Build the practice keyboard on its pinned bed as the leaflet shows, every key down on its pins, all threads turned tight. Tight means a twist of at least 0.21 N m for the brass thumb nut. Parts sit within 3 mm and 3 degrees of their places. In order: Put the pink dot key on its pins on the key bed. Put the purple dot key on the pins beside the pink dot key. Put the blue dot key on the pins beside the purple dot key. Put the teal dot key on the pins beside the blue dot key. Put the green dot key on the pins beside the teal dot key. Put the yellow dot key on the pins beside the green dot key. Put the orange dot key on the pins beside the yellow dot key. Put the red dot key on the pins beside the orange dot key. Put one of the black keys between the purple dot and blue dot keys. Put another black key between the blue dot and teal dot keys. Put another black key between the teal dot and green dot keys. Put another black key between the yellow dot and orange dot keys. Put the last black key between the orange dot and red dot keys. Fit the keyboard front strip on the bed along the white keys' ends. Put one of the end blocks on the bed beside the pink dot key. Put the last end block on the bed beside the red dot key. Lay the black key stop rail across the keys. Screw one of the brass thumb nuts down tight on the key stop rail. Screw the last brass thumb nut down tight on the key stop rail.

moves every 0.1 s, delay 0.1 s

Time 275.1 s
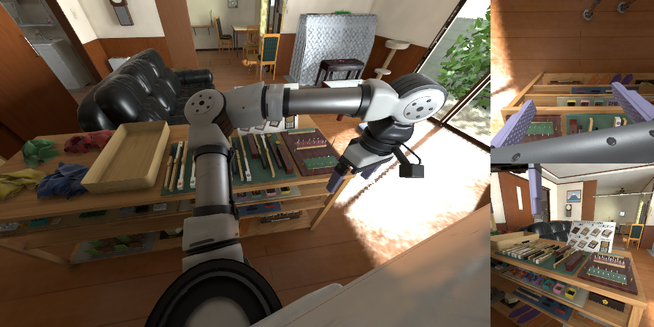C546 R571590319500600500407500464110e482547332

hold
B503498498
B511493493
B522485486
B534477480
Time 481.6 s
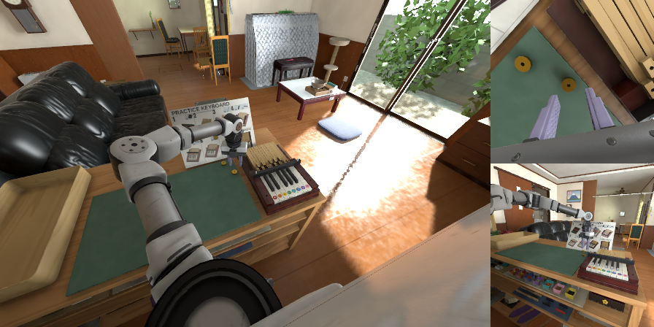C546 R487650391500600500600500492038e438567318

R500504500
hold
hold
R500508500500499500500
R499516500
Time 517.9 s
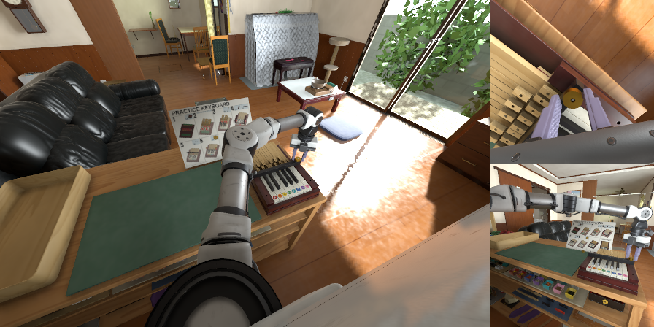C546 R565643395499600501600501492033e496572338

R501500500501442500500
R501500499501443500500
R500500500500443500500
R500500500500442500500
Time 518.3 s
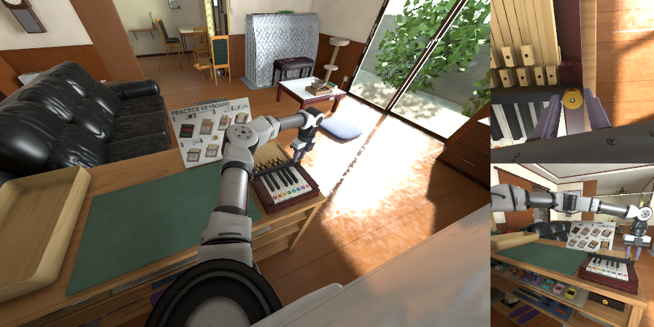C546 R565643395498600501575501566033e497571338

R500499500500444500500
R500499500500461500500
R499500500500482500500
hold
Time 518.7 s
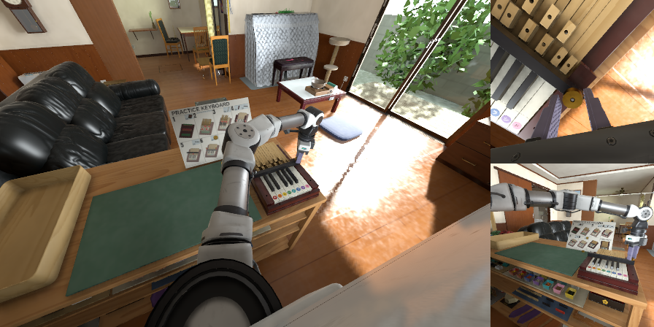C546 R565643395498600500520500598033e497569338

R500500500500500500466
hold
hold
hold
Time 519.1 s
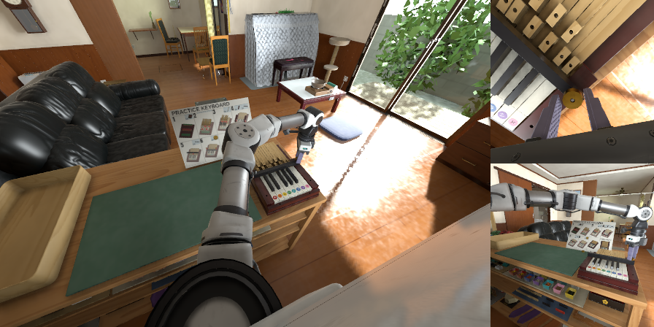C546 R565643395498600500519500598031e497569338

hold
hold
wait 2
R500500500500522500500
R500500500500544500500
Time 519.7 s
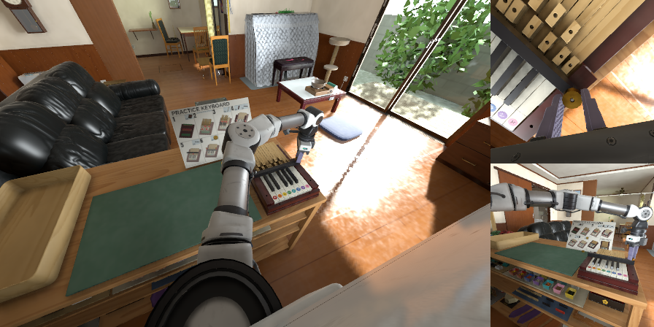C546 R565643395498600500520500598026e497570338

R500500500500555500500
R499500500500556500500
R499500500499557500500
R500500500499557500500
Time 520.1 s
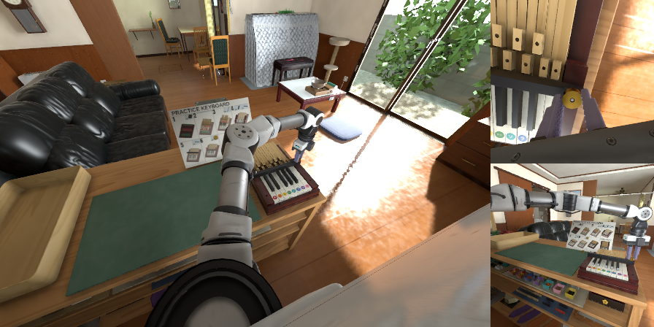C546 R565643395499600501587501548026e496571338

R500500500499556501500
R500500500500556501500
R499500500500557501500
R499500500500557501500
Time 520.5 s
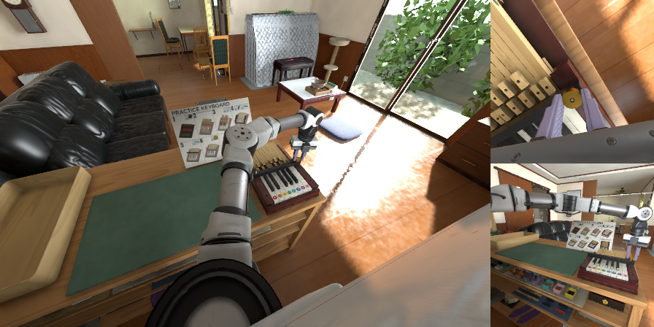C546 R565643395499600501598501482026e496572338

R499500500500557501500
R499500500500557501500
R500500500500556501500
R500500500500556501500
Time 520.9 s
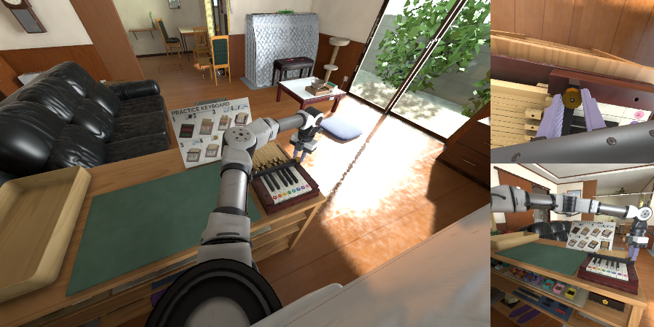C546 R565643395499600501547501412026e495574338

R499500500500557501500
R499500500500557501500
R499500500499557501500
R499500500499555501500
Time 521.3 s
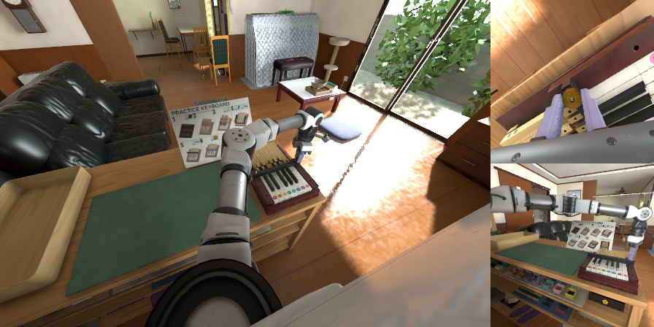C546 R565643395499600501480501402026e495574338

R500500500499551501500
R500500500500545501500
R499500500500538500500
R499500500499532500500
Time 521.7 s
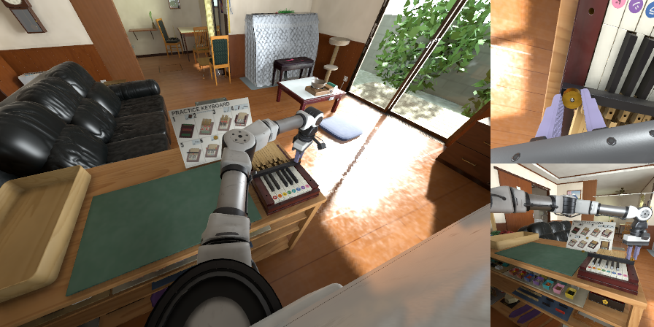C546 R565643395499600501419500441026e495575338

R499500500499525501500
R499500500500520501500
R500500500500516501500
R500500500500513500500
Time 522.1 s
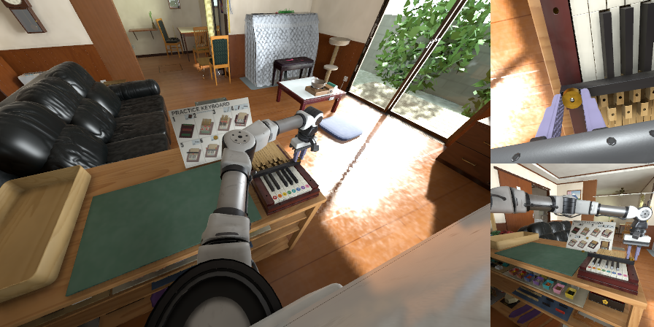C546 R565643395499600501406499467026e495575338

R500500500500508500500
hold
hold
R499500500500501500510
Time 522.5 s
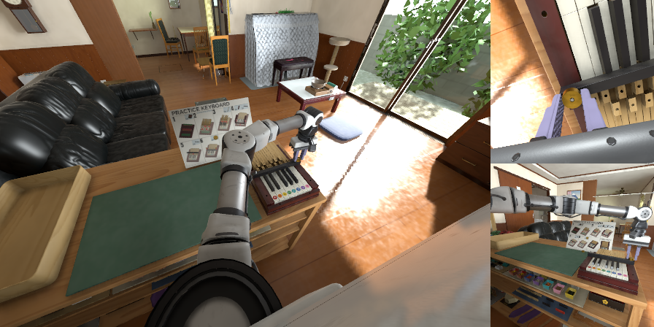C546 R565643395499600501404499473026e495576338

hold
hold
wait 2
R500500500500501500500
hold
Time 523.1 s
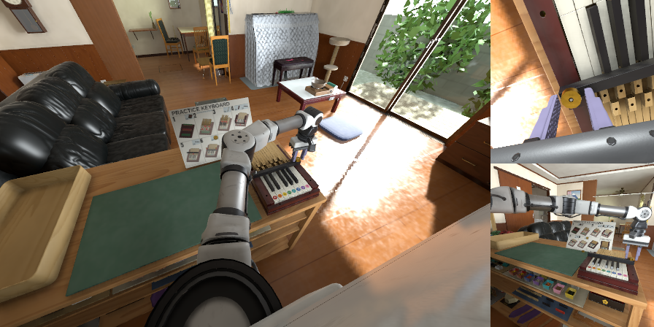C546 R565643395499600501403499474036e495576338

hold
R500492499
R498484500
R488482501
R474488503500499500500
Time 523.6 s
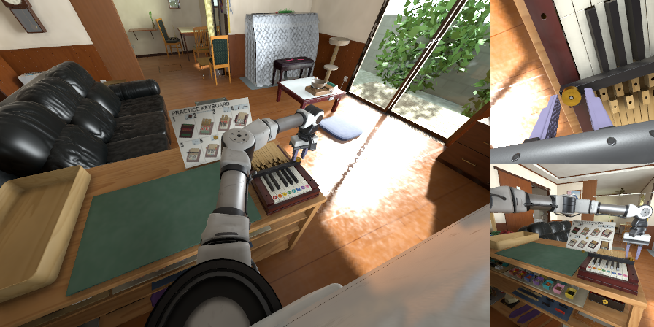C546 R563639395499600501403499474036e493573338

R456494505500498500500
R443496507500497500500
R434498508500496500500
R431499508499496500500
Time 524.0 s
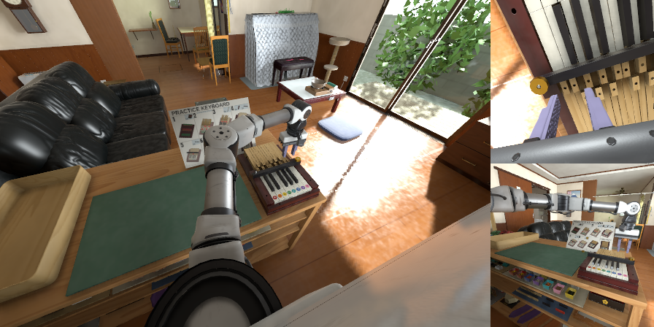C546 R546637398499600501404499471036e476571336

R430501509499496500500
R431501509499496500500
R431501508500496500500
R431501508500495500500
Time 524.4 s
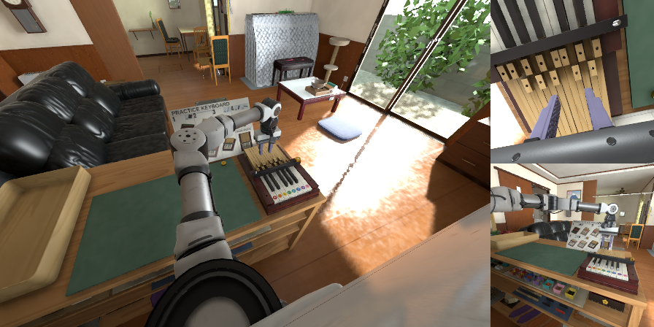C546 R518637401499600500406499466036e458571330

R431503508500495500500
R432506509499496500500
R434511509499496500500
R439516508500497500500
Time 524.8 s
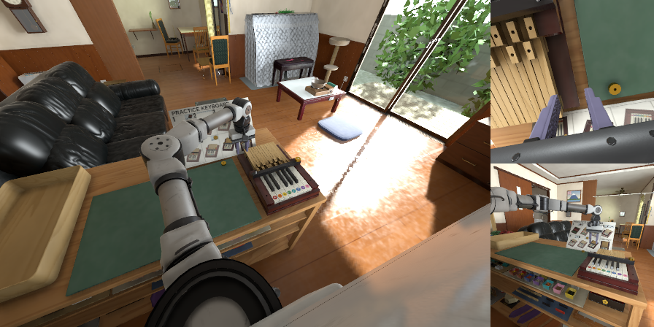C546 R486639405500600499409500459036e446572324

R452523506500497500500
R466527504
R481525503
R491520501501499501500
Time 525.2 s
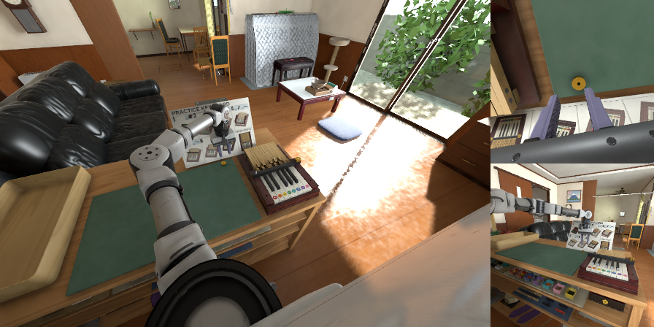C546 R472648406500600499410500457036e442578322

R498511500
hold
hold
hold
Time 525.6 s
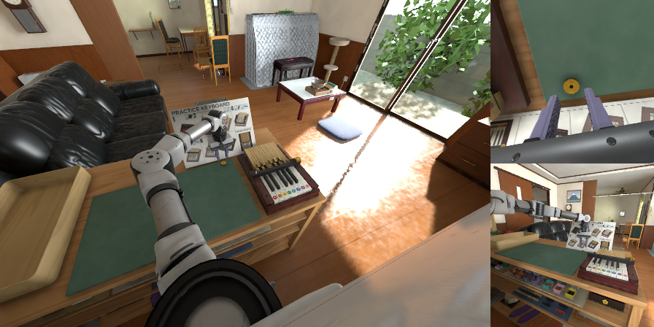C546 R471652407499600500410499456036e442579322

R501508500500499500500
R501516500
R501523500499499499500
R500522500
R500519500500499500500
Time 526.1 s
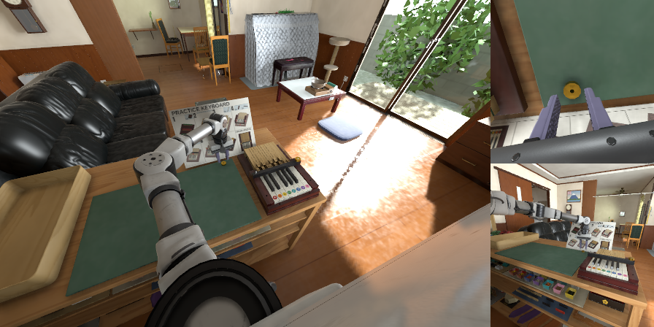C546 R471658407500600499411500455036e443583322

R500513500
R500507500
hold
hold
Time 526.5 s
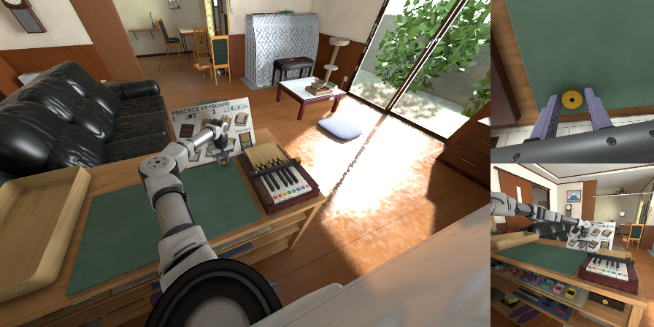C546 R471663407500600499411499454036e443585322

hold
R500500500500500500464
hold
hold
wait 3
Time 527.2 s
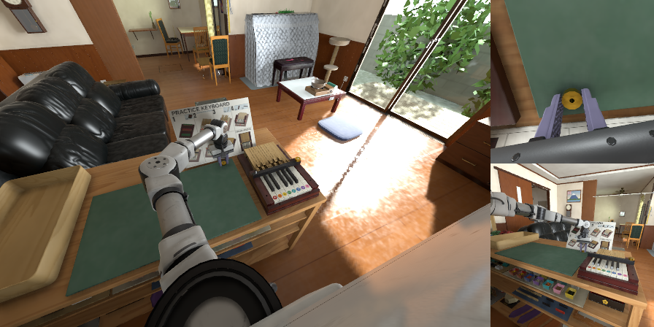C546 R471663407500600499411499454027e443585322

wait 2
R500490500500496500500
R501481500500490500500
R502474499500480500500
R503475498500471500500
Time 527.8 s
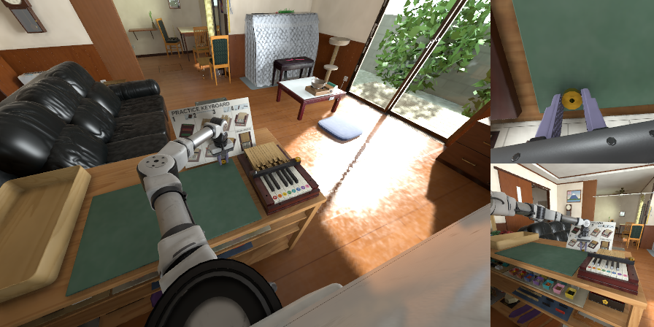C546 R471658406500600500416499446027e443582322

R503477497500466500500
R504479496500465500500
R506481495500465500500
R507483495500466500500
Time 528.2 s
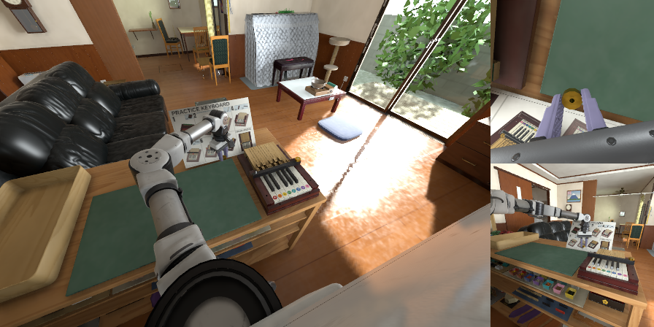C546 R473649405500600500449500414027e441576321

R508485494500466500500
R509486493499465500500
R510487492499465500500
R511489492500466500500
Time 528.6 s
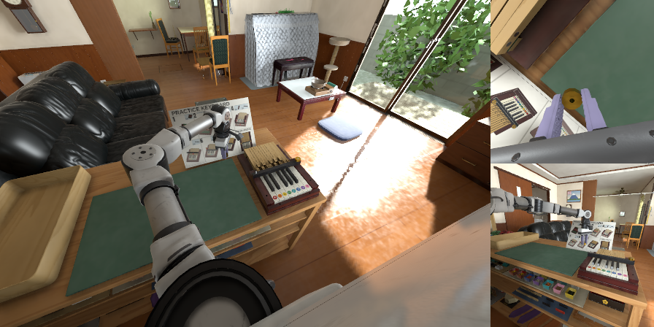C546 R476643403499600500496500400027e440572320

R511491492500466500500
R511492492500465500500
R511493491500465500500
R511494491500465500500
